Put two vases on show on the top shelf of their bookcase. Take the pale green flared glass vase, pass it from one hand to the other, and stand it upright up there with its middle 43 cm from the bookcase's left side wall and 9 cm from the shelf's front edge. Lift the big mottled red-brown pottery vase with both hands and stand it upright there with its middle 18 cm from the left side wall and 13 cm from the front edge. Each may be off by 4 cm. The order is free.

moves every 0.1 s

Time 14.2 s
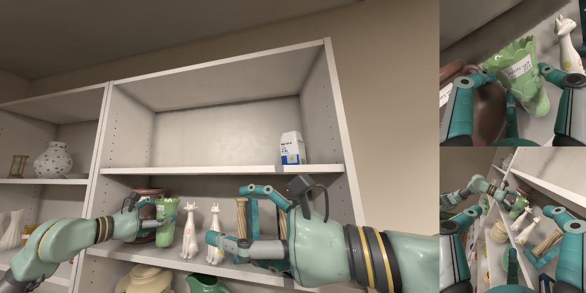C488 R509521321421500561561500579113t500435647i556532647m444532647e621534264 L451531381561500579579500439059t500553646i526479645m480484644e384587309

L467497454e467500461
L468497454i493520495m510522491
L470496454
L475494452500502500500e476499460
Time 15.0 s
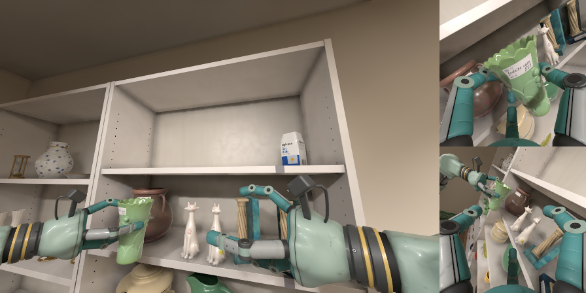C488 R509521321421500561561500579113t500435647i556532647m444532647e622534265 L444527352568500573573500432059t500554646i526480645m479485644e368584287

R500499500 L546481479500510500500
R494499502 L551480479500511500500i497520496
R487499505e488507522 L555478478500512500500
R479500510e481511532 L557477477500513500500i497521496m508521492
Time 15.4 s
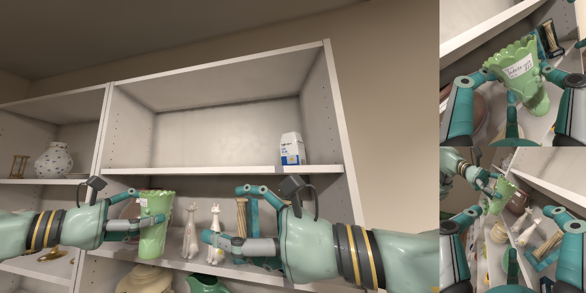C488 R506521323421500561561500579113t500435647i556532647m444532647e620534268 L461520345577501564564500423059t500555646i527481645m480486644e374577298

R477500511e479512534 L552478478501512500500
R481500509e482508526 L541483482501509500500i498521495
R488499504e488505516 L526488487501506499500
Re495504508 L513493491
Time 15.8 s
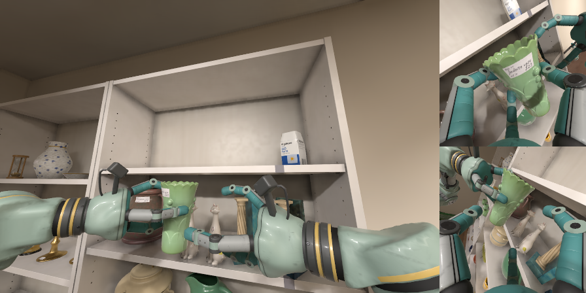C488 R499522326421500561561500579113t500435647i556532647m444532647e613537276 L474516339583500555555500417059t500555646i527481645m480486644e384571310

L505496494
hold
hold
R501499499
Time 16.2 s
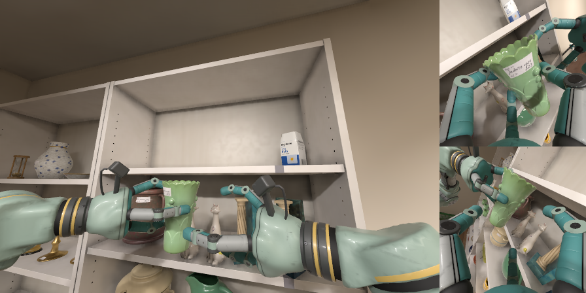C488 R499521326421500561561500579113t500435647i556532647m444532647e613537277 L475515339584500555555500416059t500555646i527481645m480486643e385571311

hold
hold
L501498499
hold
L501498498
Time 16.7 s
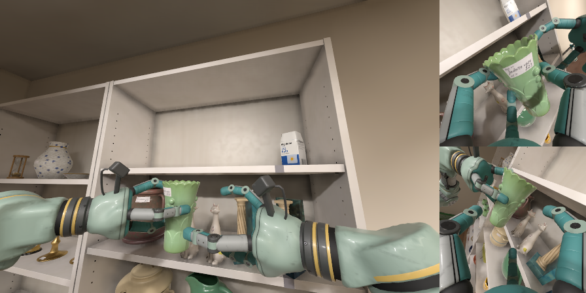C488 R499522326421500561561500579113t500435647i556532647m444532647e613537277 L475515339584500555555500416059t500555646i527481645m480486644e385571311

hold
hold
R496499501501500501500
R491499504502500502500e490514518
R485500508502500503500e483521527
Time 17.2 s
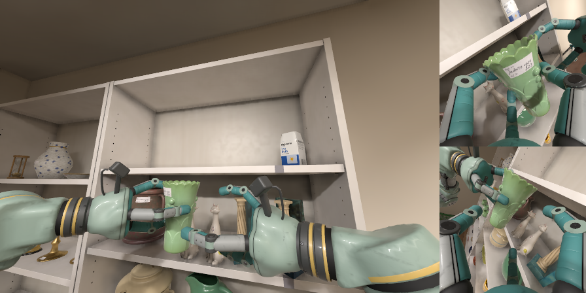C488 R498522327421499561561500579113t500435647i556532647m444532647e611538280 L475515339584500555555500416059t500555646i527481645m480486643e385571311

R481500512502500503500e479525531
R480499513e477523529
R481498512501500502500e476522527
R483498511e477521524 Lt499467494i499521496m508521492
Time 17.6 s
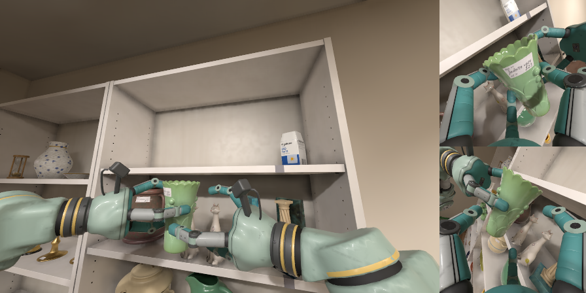C488 R491522332421496561561500579113t500435647i556532647m444532647e604546289 L475515339584500555555500416059t500555646i527481645m480486644e385571311

R485497510e477520522 L502497497
R485497510e476518520
R485498510e476519519
R487499508e478517516
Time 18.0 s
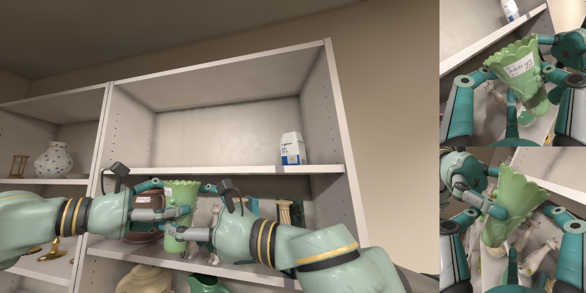C488 R485521336421495561561500579113t500435647i556532647m444532647e596552296 L475515339584500555555500416059t500556646i528482645m481486643e385571311

R492498505e485514511
R496498501
hold
hold
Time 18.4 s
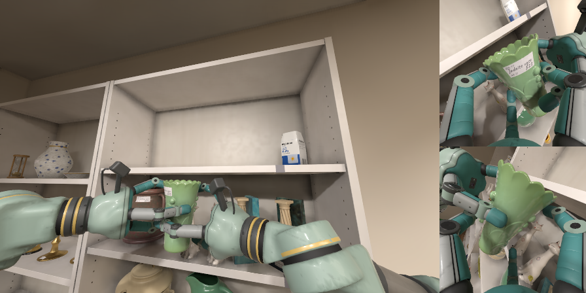C488 R483521338421495561561500579113t500435647i556532647m444532647e592555299 L475515339584500555555500416059t500556646i528482645m481486643e386571311

Rt500506500i496498500m504498500
Rt500514500i489494500m511494500
Rt500512500
Ri489494500m511494500
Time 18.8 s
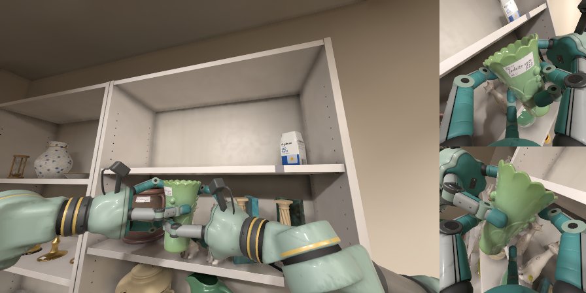C488 R483521338421495561561500579093t500446647i548527647m452527647e592555299 L475515339584500555555500416059t500556646i528482645m481486643e385571311

Rt500491500i489494500m511494500
Ri490494500m510494500
Ri490494500m510494500
Rt500508499i495497499m505497499
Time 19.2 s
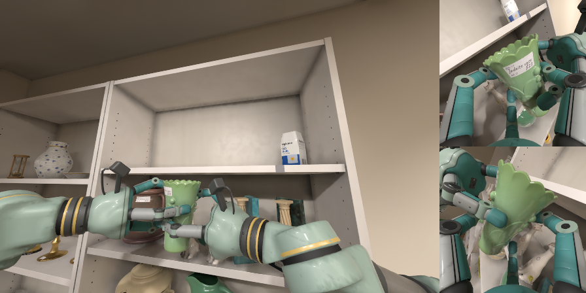C488 R483521338421495561561500579081t500438647i536521647m464521647e592555299 L475515339584500555555500416059t500556646i528482645m481486643e386571311

Rt500522498i484490495m516491495
Rt500531496i473484490m526485490
Rt500528495i473483488m526485489
Rt500532493i480482490m519485491
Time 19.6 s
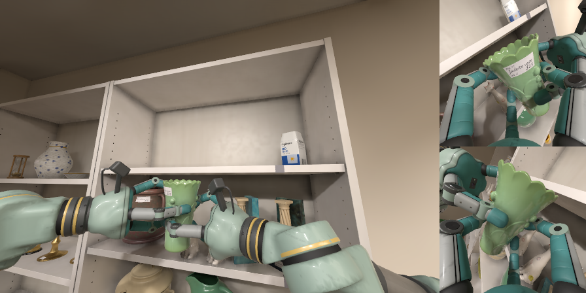C488 R483521338421495561561501579049t500448646i516517642m483515642e592555299 L475515339584499555555500416059t500556646i528482645m481486643e385571311

Rt500533492i491484495m511484494
Rt500531493i495484496m507483494
Ri495483496m507482494
Ri496482495
Rm506481493
Ri497482495m505481493
Ri498481496m504480494
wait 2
Ri500481496m503480494
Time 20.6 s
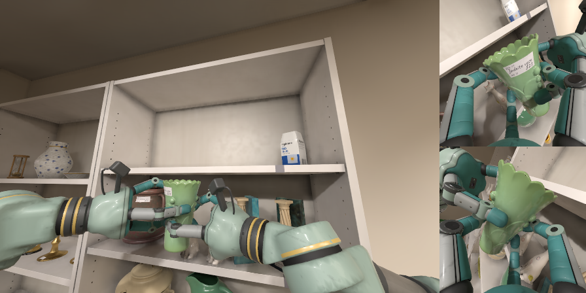C488 R483521338421495561561500579047t500448646i515515642m485514642e592555299 L475515339583499555555500417059t500556646i529482645m482485643e385571311

Lt499483498i498508498m506509496
Ri501481496m502479494 Lt500499500i499500500m501500500
Ri502481497m501479494 Lt500502500i501500500m498500500
Lt500503500i503500500m497500500
Ri503480497 Lt500503500i504499500m496499500
R501498498 L502499498t500506500i513495500m487495501
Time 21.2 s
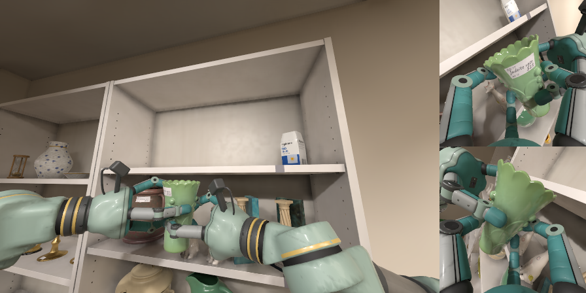C488 R483521338421495561561500579047t500447646i515515643m484514642e592555299 L475515339584499555555500416067t500560646i531479645m478483644e385571311

Lt500515500i527488500m467485502
Lt500517501i535483499m464482502
Lt500510501i522489500m475487501
Lt500502500i506497500
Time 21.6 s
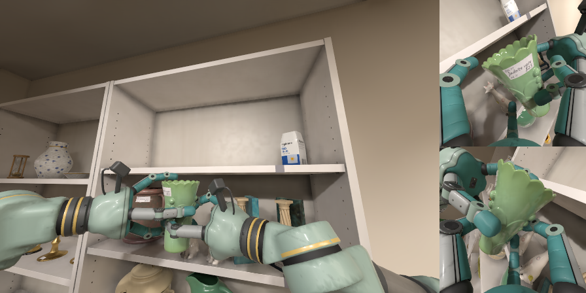C488 R483521338421495561561500579047t500447646i515515643m484514642e592555299 L475515339584499555555500416127t500577647i563464646m443466647e386571311

Lt500497500m497499500
Lt500494500i496502501
L499498496t500493500i498501500
L497498495
L490499491
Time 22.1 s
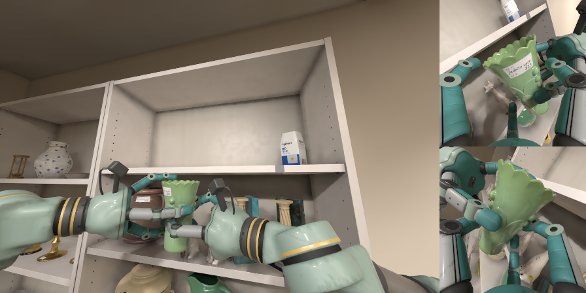C488 R483521338421495561561500579047t500447646i515515643m484514642e592555299 L474515338584500555555500416120t500568647i559466646m442466647e385571311

L482499485
L472498478
L463498473e473507468
R502494497500501500500e498503502 L464499478498497498500t500501500m499500500e475508468
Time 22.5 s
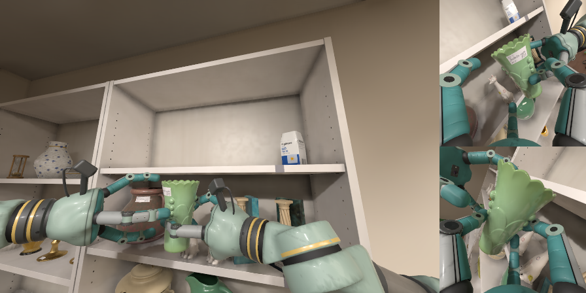C488 R483521338421495561561500579047t500447646i515515643m484514642e592555299 L464515331583499555555500417119t500568647i559466646m442466647e378573303

R506488497501502500500e497502502 L474502491495492494500
R511479499501504500500e498496500 L489504507492487491500i501499500
R518470503500507500500i504480496m501480495e501484495 L500504518491485489500
R522462506500509500500e502473491 L506503522490484488500t500501500m499499500
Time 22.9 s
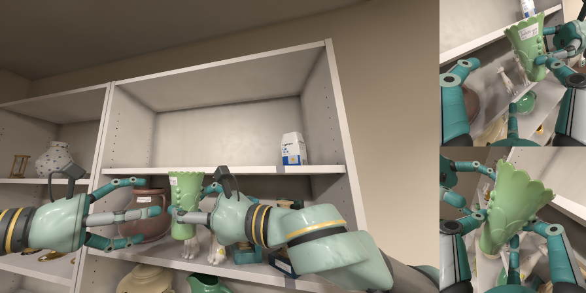C488 R487514339424495565565499576047t500447646i516514643m484513643e592553299 L459517335574496567566486426121t500569647i560466646m441466647e374574297

R524460509499510500500e502469489 L508501522490484487500
R522460509500511500500e501468488 L506499518490485486500t500501500i501499500m498499500
R521460508500512500500 L504497515491485486500
R519460502500512500500 L502496512491485486500t500501500i502499500
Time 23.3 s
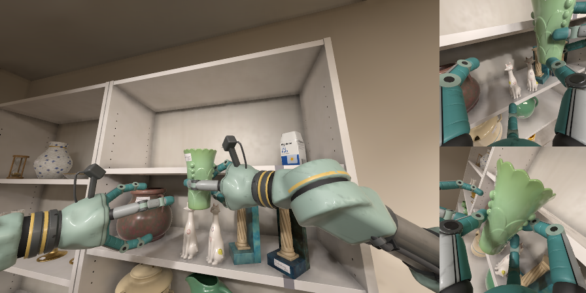C488 R494501343434496575575499566047t500447646i516514643m485513643e592541294 L460517342560494580574466442124t500570647i560465646m439465647e377571302

R518459494501512500500 L501495510490485486500
R517459486501512501500 L501494507490486485500t500501500m499499500
R516460479502513501500 L500494504490486485500
R516462479501514501500e493468482 L498494502491486485500t500501500i501500500m499499500
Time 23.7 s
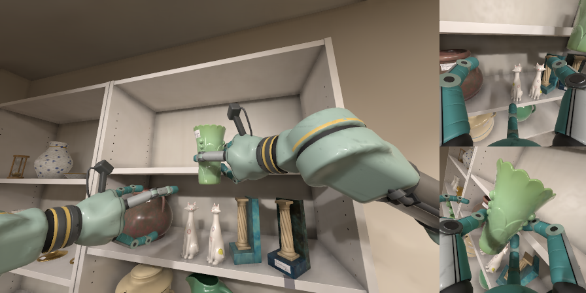C488 R500487339446495584584499554047t500447646i516514643m485513643e592529288 L459516346544496590575446461126t500571647i562464647m438464647e383565308

R518462486500515501500e483479494 L495494500491486485500
R520465500499515501500e477489503 L493495499491486484500t500501500i501499500m499500500
R521469514498515500500e478491504 L492497499491486484500t500501500i501499500e504473496
R521475526497514500500 L491500499491486485500t500501500i501499500m499499500e496467484
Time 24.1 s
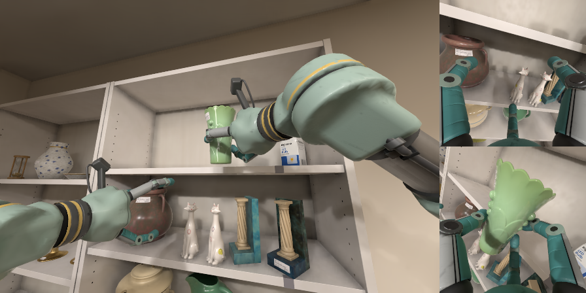C488 R507476341462496592592500539047t500447646i516514643m485513643e586522286 L456515347528499596568429480129t500573647i563464646m437464647e386556310

R521479531497513500500 L489501499492485485500t500501500e489463474
R516483533497511500500 L487503498492485485500t500501500i501499500m499499500e488464470
R508489534498507499500 L486505499493485485500e491467471
R500493536499504500500 L485507501493485485500t500501500i501500500m499500500e494469472
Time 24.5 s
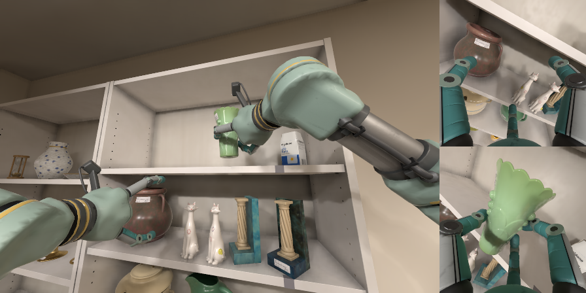C488 R512471354473500596596500527047t500447646i516514643m485513643e579518286 L451517347510505599555417498132t500574647i564463646m436463647e382543300

R494498538500502500500 L486509505493484485500i501500500m499500500e498470476
R492500539i504481497 L487510508493484485500t500501500e503471481
R491501538 L489510511493484485500t500501500e507473486
R492500536 L491509513493484485500t500501500i501499500m499499500e510475492
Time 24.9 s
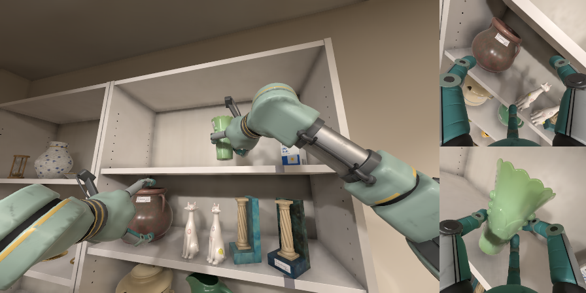C488 R509471368474501597597500526047t500447646i516514643m485513643e571520290 L446521351493513599538408515134t500575647i565463646m435463647e383533292

R491500535 L493507514493484485500e514478499
R493502529 L496505515493485485500t500501500i501499500m499499500e517481505
R494506520 L498504517493485485500e519484509
R498507510 L500503520492486485500t500501500i501500500m499500500e521484510
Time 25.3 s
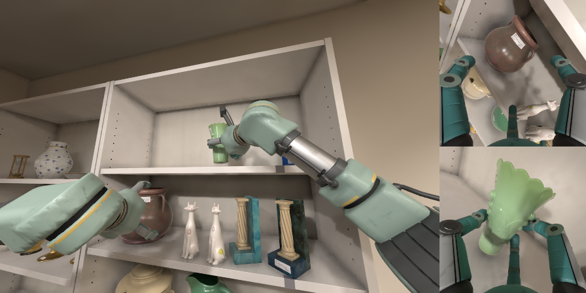C488 R506473378474500597597500526047t500447646i516514643m485513643e563522292 L444524357478524595516405528137t500577647i566461646m434461647e388525291

R500506503 L501501521492486485500e523483510
R502503499 L503498522492486485500t500501500i501500500m499500500e524484511
L504497522492486484500e525486512
L504497520492488486500e523489511
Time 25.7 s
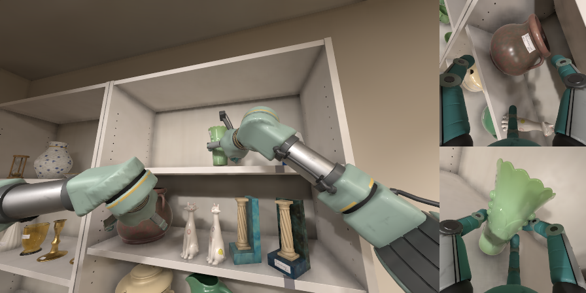C488 R506475379474500597597500526047t500447646i516514643m485513643e563523293 L444524365469539587492408539139t500578647i568461646m433461646e396519294

L502496515494491489500e518492508
L501497508497495494500e511495505
L501498502499498497500
hold
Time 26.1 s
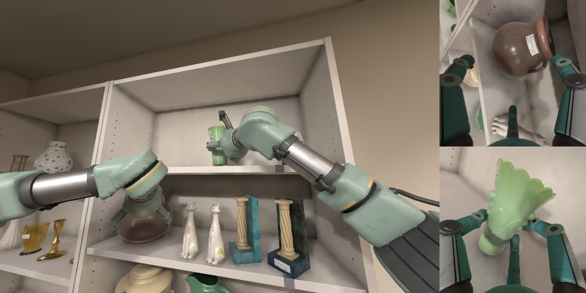C488 R505475379474500597597500526047t500447646i516514643m485513643e563523293 L444524369466545583483411542139t500578647i568461646m433461646e400516296

hold
hold
L502498498
hold
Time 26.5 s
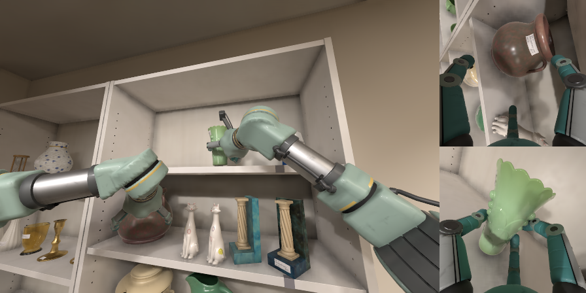C488 R506475379474500597597500526047t500447646i516514643m485513643e563523293 L444524369467545583483411542139t500578647i568461646m433461646e401516296

hold
R502498497 L501497497
R502498496
hold
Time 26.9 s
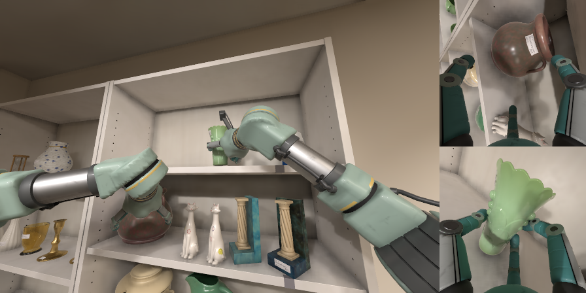C488 R506475379474500597597500526047t500447646i516514643m485513643e563523293 L444524369467545583483411542139t500578647i568461646m433461646e401516296

hold
L501498498
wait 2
R501500497
R501502497
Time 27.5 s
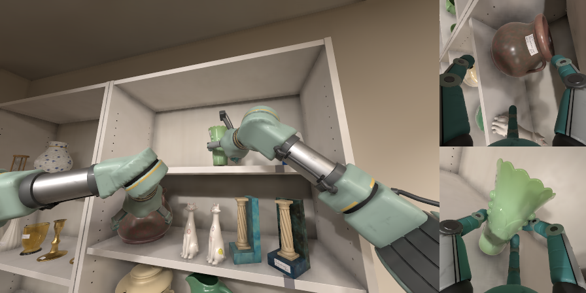C488 R506475379474500597597500526047t500447646i516514643m485513643e563523293 L444524369467545583483411542139t500578647i568461646m433461646e401516296

R501503497
R502503497
R501503497
R501503497m499480496
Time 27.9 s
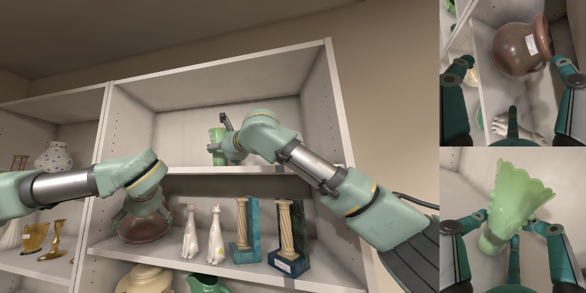C488 R506477379474500597597500526047t500447646i516514643m485513643e565524294 L444524369467545583483411542139t500578647i568461646m433461646e401516296

R501504498
R501504498
R501498497
R500498498
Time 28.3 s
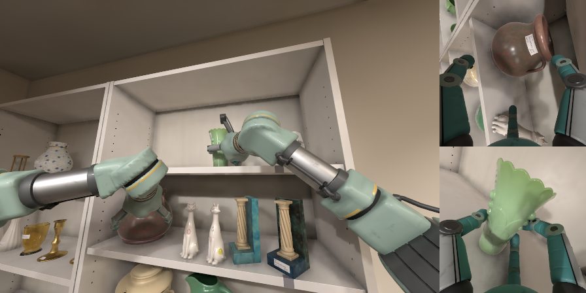C488 R506477379474500597597501526047t500447646i517514643m485513643e565525295 L444524369467545583483411542139t500578647i568461646m433461646e400516296

hold
hold
hold
hold
R501497497t500529494i500485497m501485495
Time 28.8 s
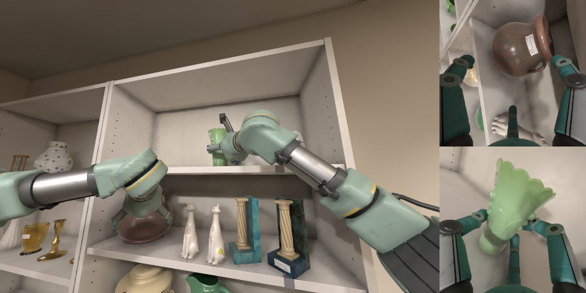C488 R506477379474500597597500526047t500447646i517514643m485513643e565525294 L444524369467545583483411542139t500578647i568461646m433461646e401516296

R501496498t500514499i499496499m502495499
R501495498t500499500i501500500m499500500
R502494497
R502494497t500498500i503499500m498500500
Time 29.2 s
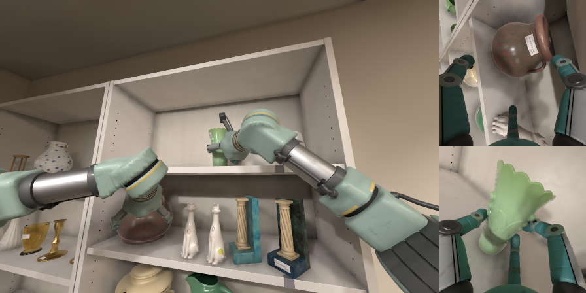C488 R506476379474500597597500526051t500445646i516516643m484515644e564524294 L444524369467545583483411542139t500578647i568461646m433461646e401516296

R502494497
R502495497t500498500i505501501m497501500
R502495498t500497500i512504502m491503501
R502495498t500488500i531513502m475512502
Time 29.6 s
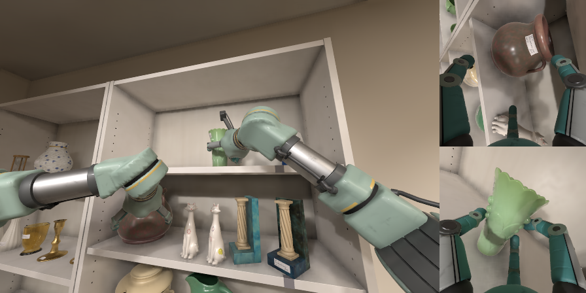C488 R506475379474500597597500526058t500442646i521518644m480516644e563523293 L444524369467545583483411542139t500578647i568461646m433461646e401516296

Rt500497500i528510501m481508502
R502496498t500493500i524509500m480509501
R502496498t500497500i507503500
R503495497t500488501i507504501m486507501
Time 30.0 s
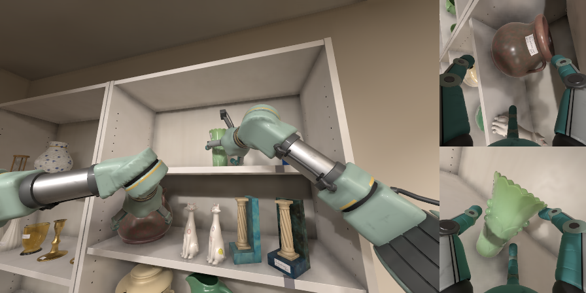C488 R506474379474500597597500526101t500433646i550528646m456526646e563523293 L444524369467545583483411542139t500578647i568461646m433461646e401516296

R502495497t500494500i502501501m492504500
R502495497t500493500i506503501m491505500
R502495498t500498500i504503500
R502495498t500497500i505503500m494503500
